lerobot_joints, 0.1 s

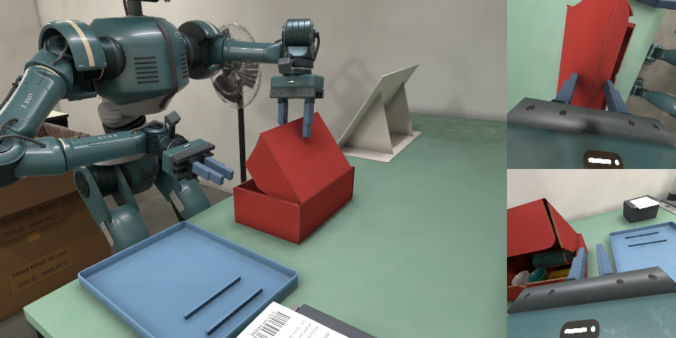R joints 48 52 -86 133 -26 -81 92, 463 -164 129, 97 1 -23, 1 -100 -1, 20. L joints 86 18 -76 81 85 -89 -28, 524 16 188, 9 -21 -97, -100 -1 -9, 50. Torso joints 332. Base. Camera 934 -671 401, -57 74 -35, 80 60 -3
{"right_j1.pos": 47.6, "right_j2.pos": 51.7, "right_j3.pos": -86.2, "right_j4.pos": 133.3, "right_j5.pos": -26.3, "right_j6.pos": -80.5, "right_j7.pos": 91.8, "right_grip.pos": 18, "left_j1.pos": 85.9, "left_j2.pos": 18.4, "left_j3.pos": -76.1, "left_j4.pos": 81.4, "left_j5.pos": 85.4, "left_j6.pos": -88.9, "left_j7.pos": -27.9, "left_grip.pos": 45, "t1.pos": 332.3, "forward.pos": 0.0, "left.pos": 0.0, "turn_left.pos": 0.0}

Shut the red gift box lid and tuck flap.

{"right_j1.pos": 51.2, "right_j2.pos": 58.7, "right_j3.pos": -83.9, "right_j4.pos": 135.4, "right_j5.pos": -15.0, "right_j6.pos": -72.3, "right_j7.pos": 88.9, "right_grip.pos": 18, "left_j1.pos": 84.0, "left_j2.pos": 22.7, "left_j3.pos": -78.7, "left_j4.pos": 93.7, "left_j5.pos": 76.3, "left_j6.pos": -83.6, "left_j7.pos": -21.0, "left_grip.pos": 45, "t1.pos": 332.0, "forward.pos": 0.0, "left.pos": 0.0, "turn_left.pos": 0.0}
